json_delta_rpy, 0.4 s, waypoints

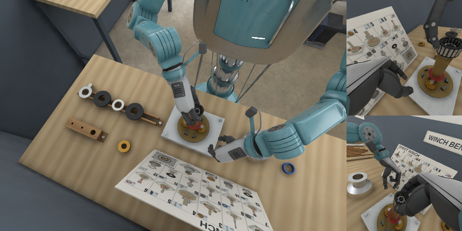R 425 -52 210, -14 40 -91, 94 34 0, 37, tips 15 20 124, 21 71 125, 4 72 125. L 477 47 125, -37 -31 -87, -86 47 20, 14, tips 15 -26 125, 16 -67 126, 6 -44 74. Base. Camera 643 -20 725, -32 -17 -93, -39 92 -4

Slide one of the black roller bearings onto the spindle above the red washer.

{"right": {"position": {"x": -0.2, "y": 0.3, "z": -48.3}, "rotation": {"roll": 0.0, "pitch": 0.1, "yaw": 0.0}, "grip": 0.24, "thumb": {"thumb_x": 1.0, "thumb_y": 15.9, "thumb_z": -3.7}, "index": {"index_x": -0.5, "index_y": -10.7, "index_z": -2.4}, "middle": {"middle_x": 0.3, "middle_y": -6.2, "middle_z": -1.5}}, "left": {"thumb": {"thumb_x": 0.1, "thumb_y": -0.1, "thumb_z": 0.0}, "index": {"index_x": -0.1, "index_y": 0.0, "index_z": 0.0}, "middle": {"middle_x": 0.0, "middle_y": 0.0, "middle_z": 0.1}}, "base": {"forward": -0.1, "left": -0.1, "turn_left": 0.0}}
